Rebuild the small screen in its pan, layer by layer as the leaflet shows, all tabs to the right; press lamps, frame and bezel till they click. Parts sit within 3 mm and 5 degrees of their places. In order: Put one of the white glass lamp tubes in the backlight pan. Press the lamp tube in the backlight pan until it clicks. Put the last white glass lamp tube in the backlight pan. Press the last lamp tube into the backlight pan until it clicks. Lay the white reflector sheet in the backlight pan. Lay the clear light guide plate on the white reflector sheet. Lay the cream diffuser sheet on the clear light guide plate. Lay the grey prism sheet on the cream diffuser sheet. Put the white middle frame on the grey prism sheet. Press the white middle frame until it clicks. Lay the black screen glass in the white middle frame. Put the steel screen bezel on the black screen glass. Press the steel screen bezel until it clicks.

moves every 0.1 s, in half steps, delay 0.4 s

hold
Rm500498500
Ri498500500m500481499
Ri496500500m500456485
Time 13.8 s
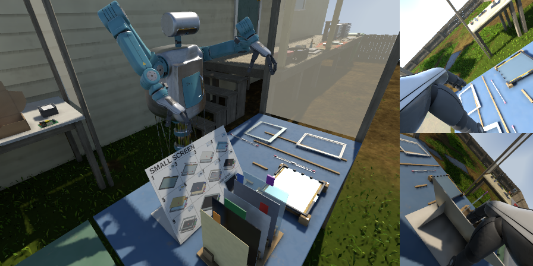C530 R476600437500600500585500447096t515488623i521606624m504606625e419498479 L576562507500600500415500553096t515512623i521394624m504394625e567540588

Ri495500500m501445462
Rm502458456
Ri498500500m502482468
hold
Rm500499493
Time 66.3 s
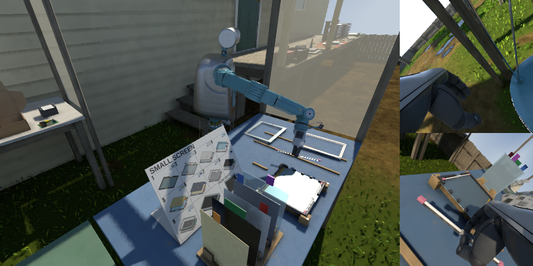C530 R622660461501600500449500414000t518535606i519555607m507543565e568584495 L560748684500600500406500535040t515481625i521425625m504425626e521636724

R503458471500460498500
R505458473500462498500
R505458473500462498500
R503460473500464498500
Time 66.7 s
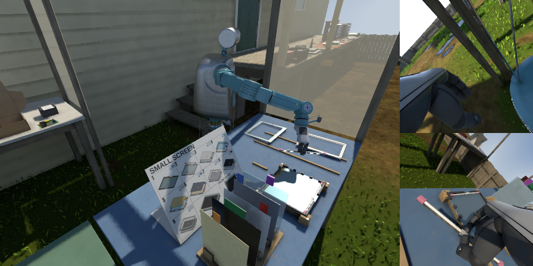C530 R623651455501600501477501403000t518535606i519555607m507545563e559580491 L560747684500600500406500535040t515481625i521425625m504425626e521636724

R502468479500470498500
R501480486500480500500
R501490494
hold
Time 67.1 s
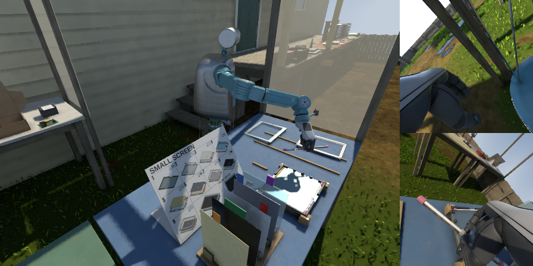C530 R624642449502600501505501400000t518535606i519555607m507545563e551579489 L560748684500600500406500535040t515481625i521425625m504425626e521636724

hold
hold
B499502495
B498509481
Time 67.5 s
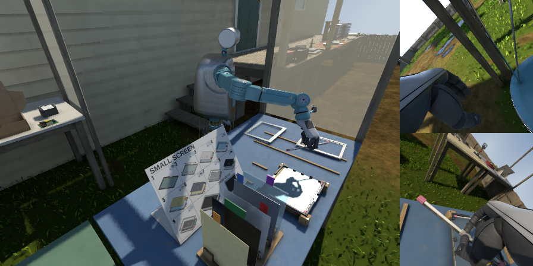C530 R624639447502600501514501401000t518535606i519555607m507545563e549579488 L560748684500600500406500535040t515481625i521425625m504425626e521636724

B497519463
B496526451
B495528447
B495525452
B497517466
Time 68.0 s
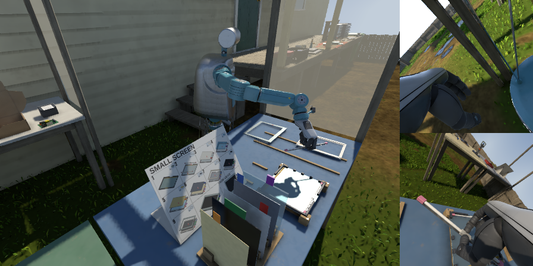C530 R616640446502600501509501400000t518535606i519555607m507545563e540579491 L562747685500600500408500538040t515481625i521425625m504425626e527636728

B499507485
hold
hold
hold
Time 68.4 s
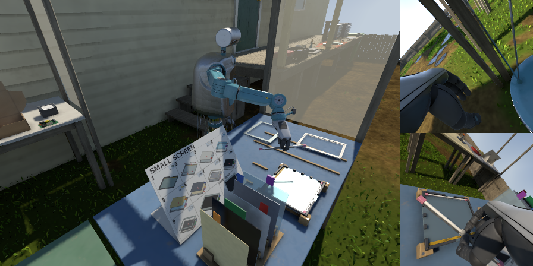C530 R588639447502600501494501400000t517535606i519555607m507545563e521579502 L571748691500600500415500552040t515481625i521425625m504425626e542636738

hold
hold
hold
hold
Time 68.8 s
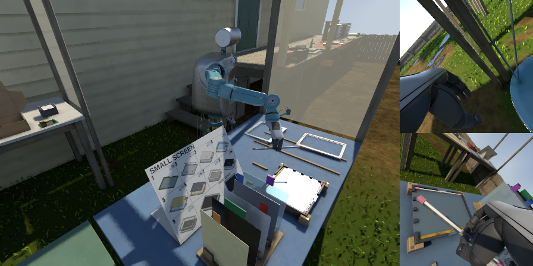C530 R586639446502600501493501400000t517535606i519555607m507545563e521579502 L572747691500600500415500553040t515481625i521425625m504425626e542636738

R500510500e498524498 L500508500e502508500
R502528500e498554498 L498524500e504522499
R500546500e497572496 L498542500e509538496
R500552498e497574496 L498550500e513546494
R500550498e498570498 L500550500e515546495
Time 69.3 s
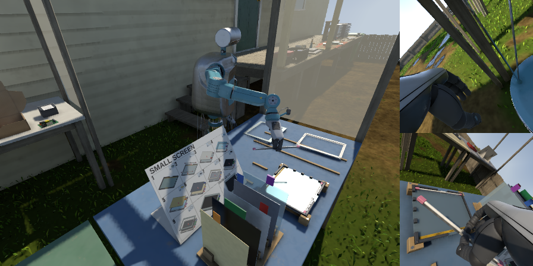C530 R586639447502600501493501400000t517535606i519555607m507545563e521580502 L572748691500600500415500553040t515481625i521425625m504425626e542637738

R500544500500500500500e498566498 L502546500e516544497
R500532500t502505498i501494497e496560499 L502538502e513536504
R500516500e496548499 L502520500e510524508
R498502500e494526501 L500506500
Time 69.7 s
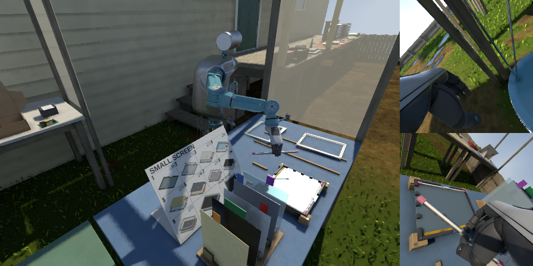C530 R586649446502600501493501400000t517535606i519555607m507545563e520596501 L572757691500600500415500553040t515481625i521425625m504425626e545646737

hold
L500500500
hold
hold
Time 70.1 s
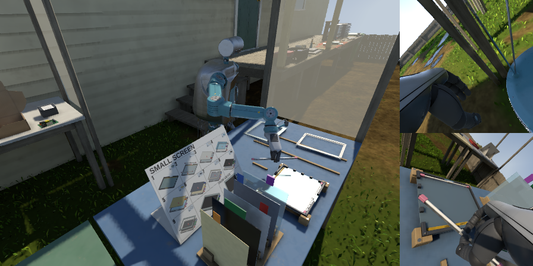C530 R586655447502600501493501400000t518535606i520554607m507545563e519605501 L572763691500600500415500553040t515481625i521425625m504425626e547651738

R502496498500494498500
R503492491500484498500
R502490487500474498500
R503488483500466498500
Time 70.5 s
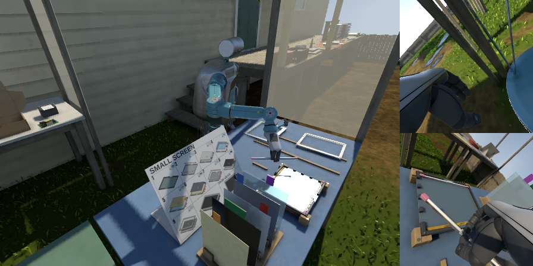C530 R586655447502600501493501400000t519535606i520554607m507545563e520605501 L572763691500600500415500553040t515481625i521425625m504425626e547651738

R503492481500464498500
R504498479500462498500
R502504475502462498500
R499508472502462498500
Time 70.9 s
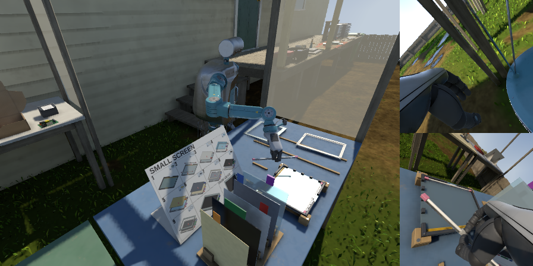C530 R587653445503600501507501400000t519535606i520554607m507545563e517604501 L572763691500600500415500553040t515481625i521425625m504425626e547651738

R497514470500462498500
R497522470500462498500
R496528468500464498500
R494532465500464498500
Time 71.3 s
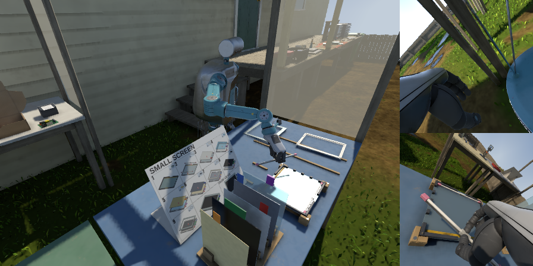C530 R587653440503600503534501406000t519535606i520554607m507545563e515603501 L572763691500600500415500553040t515481625i521425625m504425626e547651738

R492532467498466498500
R493528475498472498500
R495520485498482500500
hold
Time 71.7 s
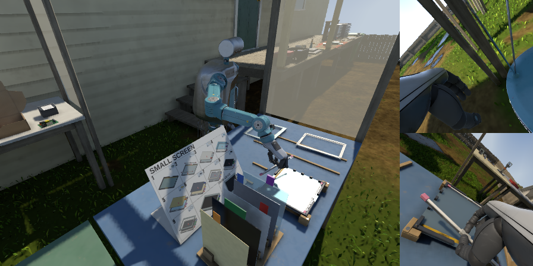C530 R587658433504600504559501419000t519535606i520554607m507545563e520606501 L572763691500600500415500553040t515481625i521425625m504425626e547651738

hold
hold
R498502500
R500512498500498500500
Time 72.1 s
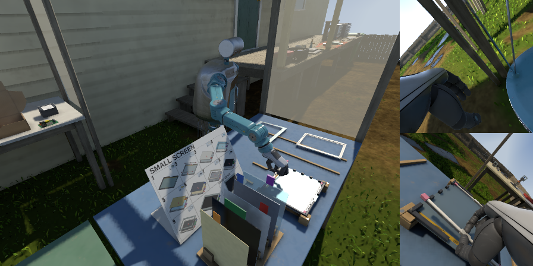C530 R585663429504600504572500430000t519535606i520554607m507545563e525610501 L572763691500600500415500553040t515481625i521425625m504425626e547651738

R500522498500496500500
R500524498
R498518498500498500500
R497510496
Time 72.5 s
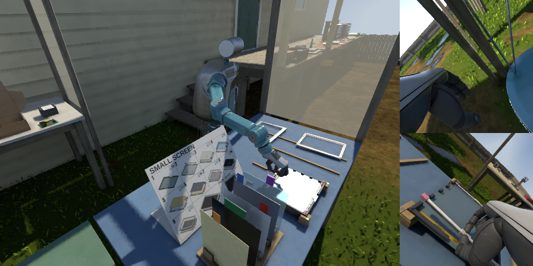C530 R585663429504600504572500430000t519535606i520554607m507545563e525610501 L572763691500600500415500553040t515481625i521425625m504425626e547651738

R495506495498500502500
R495506497495500507500
R498510500492500510500
R497508505491500508500
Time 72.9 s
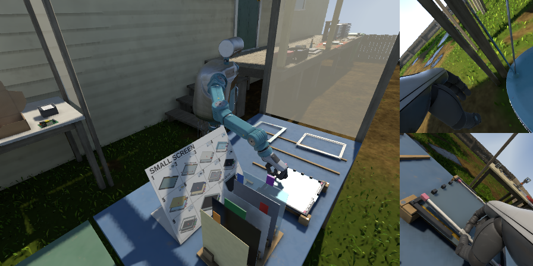C530 R585668428504600504573500432000t519535606i520554607m507545563e527612502 L572763691500600500415500553040t515481625i521425625m504425626e547651738

R493504507
R493502505
R498502502t500504499i500496498
Rt500501499i500498499
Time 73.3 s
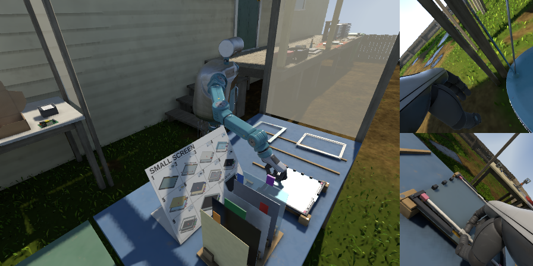C530 R584669428499600500573501432000t519535606i520554607m507545563e526612502 L572763691500600500415500553040t515481625i521425625m504425626e547651738

Rt500499500i501500500
Rt500498500i500501500
Rt500497501i500502500
Rt500497500i499502500
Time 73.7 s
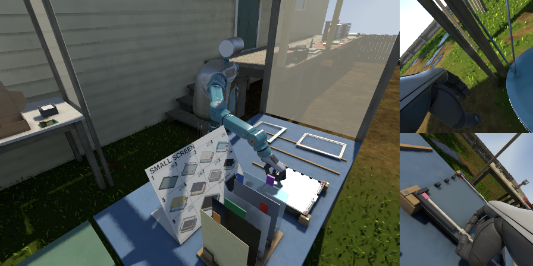C530 R583669428498600498573500432000t519535606i519555607m507545563e524611502 L572763691500600500415500553040t515481625i521425625m504425626e547651738

Rt500497500i500504500
Rt500499500
Ri500503500
Ri500502500
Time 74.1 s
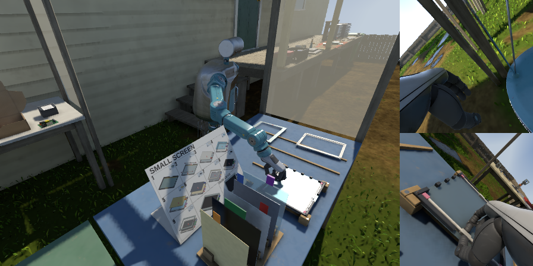C530 R583670428498600499573500432004t519532607i519557607m507545563e524611502 L572763691500600500415500553040t515481625i521425625m504425626e547651738

R500498500
R500486502i500500501
R498476502i500501500m500499503
R498480502i499501500m500500506
Rt499501500m500499507
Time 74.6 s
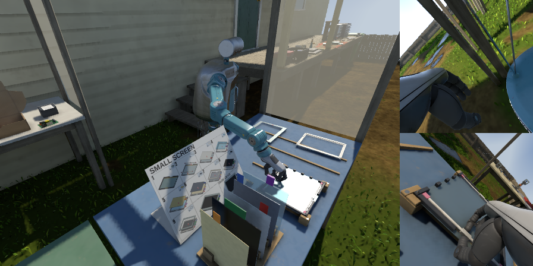C530 R583670428498600499573500432006t519531607i519560607m507545563e524611502 L572763691500600500415500553040t515481625i521425625m504425626e547651738

Rm500500506
Rt499503500i500498501m500500506
Rt499505500i500496501
Rt500505500i500495500
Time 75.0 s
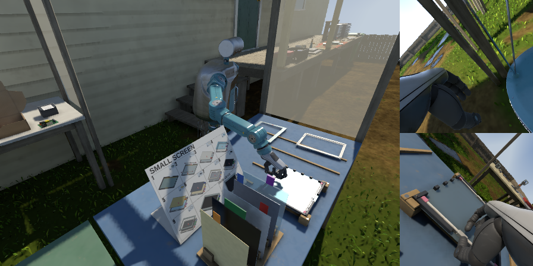C530 R583666429498600498573500432007t519531607i519561607m507544567e522610501 L572763691500600500415500553040t515481625i521425625m504425626e547651738

Ri500495500
Ri500495500
Ri501495500
Rt500502500i501495500
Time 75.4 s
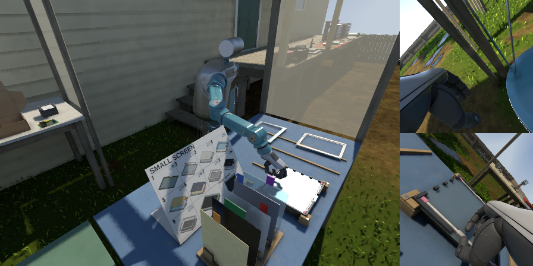C530 R583666429498600499573500432002t517535607i518559608m507544574e522610501 L572763691500600500415500553040t515481625i521425625m504425626e547651738

Rt500502500
R500502500t500504500
R500508500t500505499i500499499
R500514500t500501499i500498499
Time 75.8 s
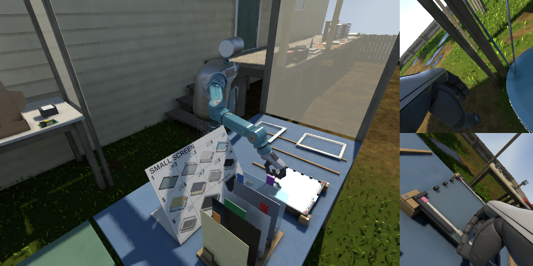C530 R583666429498600499573500432000t518537607i519553608m507544574e522610501 L572763691500600500415500553040t515481625i521425625m504425626e547651738

R500512500t500502498i500497498m500500498
Rm500500497
R500508500t501504498i501496498m500500497
Rt501506497i501495497m500500497
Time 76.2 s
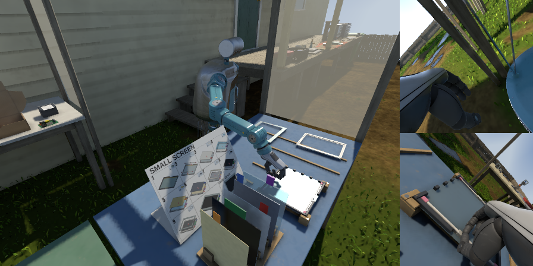C530 R583667429498600499573500432000t518540607i519551608m507544574e522610502 L572763691500600500415500553040t515481625i521425625m504425626e547651738

Rm500500497
Rm500500497
Ri501495498m500500497
R498512500m500500497
R498518500m500500497
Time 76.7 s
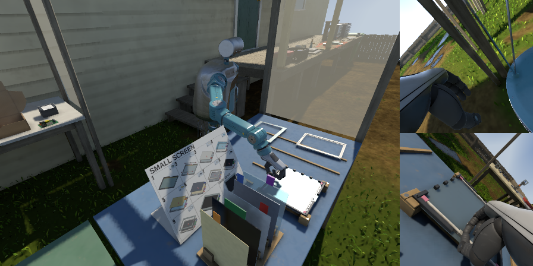C530 R583667429499600498573500432000t518540606i519550607m507544569e523610502 L572763691500600500415500553040t515481625i521425625m504425626e547651738

R498522502m500500497
R498526502m500500497
Rm500501498
R498524502m500501498
hold
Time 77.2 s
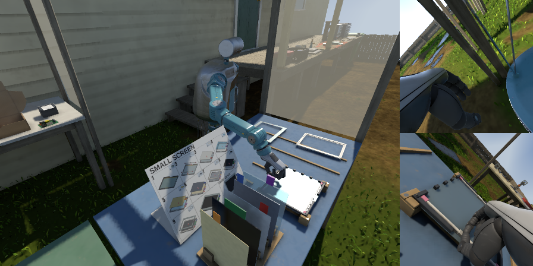C530 R583668428500600498573499432000t518540606i520550606m507544565e523611502 L572763692500600500415500553040t515481625i521425625m504425626e547651738

hold
R498500502
R498476502
R500456500
R498446500
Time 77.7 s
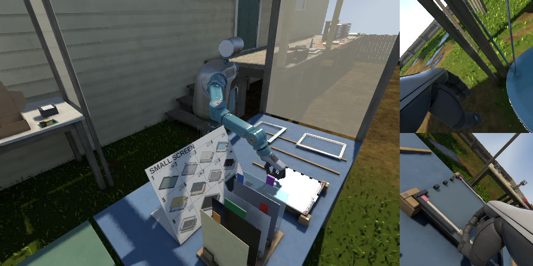C530 R583668428500600498573499432000t518540605i520550606m507545563e523611502 L572763692500600500415500553040t515481625i521425625m504425626e547651738

R500468502
R500490500
hold
hold
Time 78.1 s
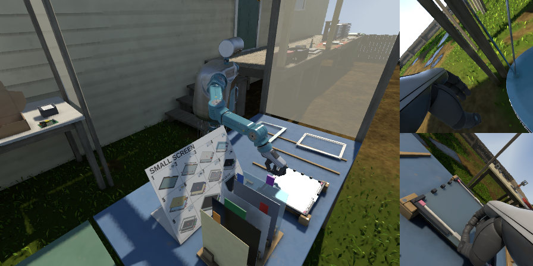C530 R583660429498600498573500432000t518540606i520550607m507545562e521608501 L572763691500600500415500553040t515481625i521425625m504425626e547651738

Rt500503498i500497499m500500499
Rt500499503i499503506m500499503
Rt500487513i497521517m499497522
R500500500t498465518i497540518m497520553
Rt496457514i501550509m497555558
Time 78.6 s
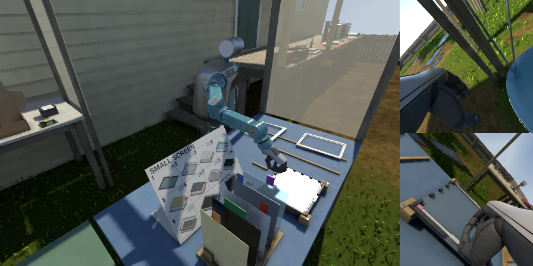C530 R583659429498600499573500432000t518540606i520550607m507545562e521607501 L572763691500600500415500553040t515481625i521425625m504425626e547651738

Rt498462505i504531501m497556539
Rt500481499i505516497m500538511
Rt501491498m501517500
Rt500496499m501511500
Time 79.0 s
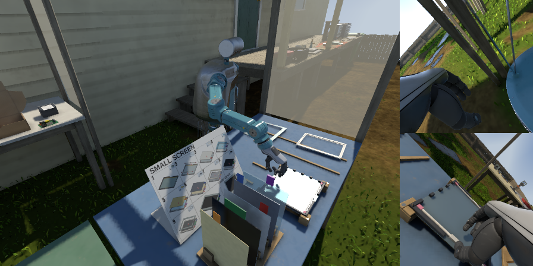C530 R583659429498600499573500432050t516510625i516589627m504560614e521607501 L572763691500600500415500553040t515481625i521425625m504425626e547651738

Ri500504499m500508500
hold
R502496502t500502500i500498500m500498499
R512476510500498500500t500508501i500491501m500492499
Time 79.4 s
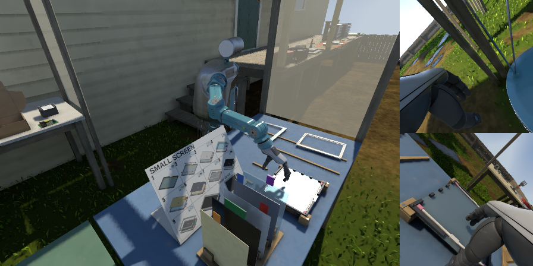C530 R583659429498600499573500432096t515489623i521602625m504602626e521607501 L572763691500600500415500553040t515481625i521425625m504425626e547651738

R522450520498494498500t500512501i500486501m500489500
R530426529493490497500t500515501i500488500m500488500
R535414536491488497500t500513500i500489500m500487500
R539410538489482498500t500512500i500489500m500488500
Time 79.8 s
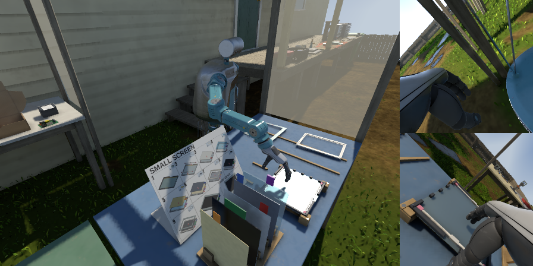C530 R584657430498600499574500432096t515491624i521600625m504603625e521607501 L572763691500600500415500553040t515481625i521425625m504425626e547651738

R541410537487478498500t500513500i500488500m500488500
R539410536485474497500t500513500i500489500m500488500
R537414538483472495500t500511500i500488500m500488500e500480498
R535418538481470495500t500509500i500493500m500488500
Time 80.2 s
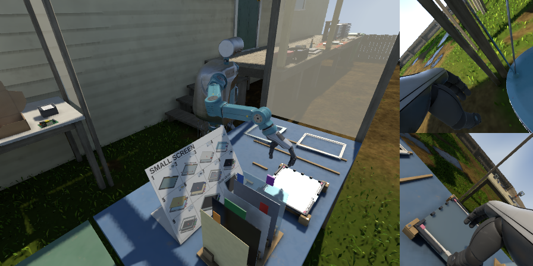C530 R591640437500600492580495440063t515508624i521585626m504587625e518603501 L572763691500600500415500553040t515481625i521425625m504425626e547651738

R533422537481468495500t500507500i500494500m500495500
R531428535483468495500t500503500i500496500m500495500
R526432534483470495500t500500499i500499500m500499500
R525436536481470495500t500503499i500496499m500497499
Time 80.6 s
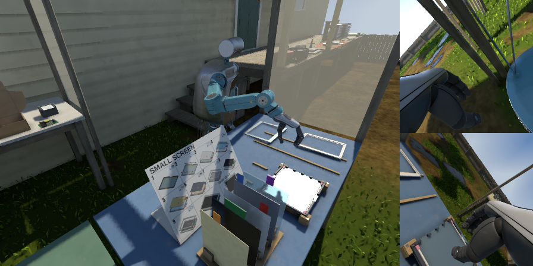C530 R599621444506598480590486458035t515521624i521571626m504572625e518599501 L572763691500600500415500553040t515481625i521425625m504425626e547651738

R525440536481470495500t500502500i500499500m500499500
R520452531485474497500i500498500
R514464522489480498500t500505499i500496499m500498500
R508482513493490497500t500500501i500501500m500500501
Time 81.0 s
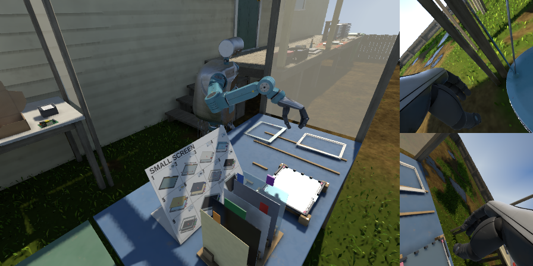C530 R606606451515594469596478483028t515525624i521568625m504568625e520598501 L572763691500600500415500553040t515481625i521425625m504425626e547651738

R503494504t500499500m500501500
R498500500500500500500m500501500
Rt500499500
R500500500
